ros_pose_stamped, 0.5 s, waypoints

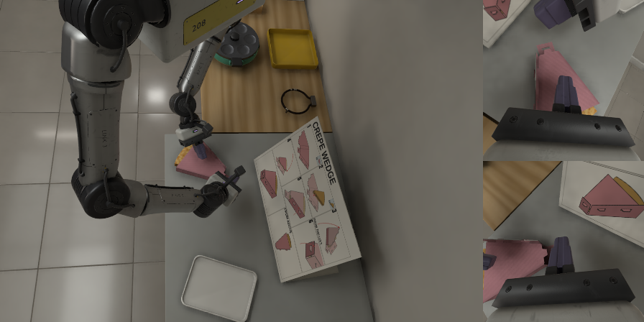R 251 -30 65, -10 81 -58, 99 12 0, 0. L 115 -46 67, 75 -17 -64, -22 -97 0, 0. Base. Camera 502 -463 1190, -23 40 -89, 69 71 14
right_pose: {position: {x: 0.2505, y: -0.0302, z: 0.0653}, orientation: {x: -0.589, y: -0.665, z: -0.303, w: 0.344}}
right_gripper: {position: 0.0000}
left_pose: {position: {x: 0.1152, y: -0.0460, z: 0.0670}, orientation: {x: 0.901, y: -0.101, z: 0.420, w: 0.047}}
left_gripper: {position: 0.0000}
base: {forward: 0.0000, left: 0.0000, turn_left: 0.000}

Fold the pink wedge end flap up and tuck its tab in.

right_pose: {position: {x: 0.2643, y: -0.0151, z: 0.0358}, orientation: {x: -0.543, y: -0.701, z: -0.282, w: 0.367}}
right_gripper: {position: 0.0004}
left_pose: {position: {x: 0.1148, y: -0.0475, z: 0.0466}, orientation: {x: 0.901, y: -0.101, z: 0.419, w: 0.048}}
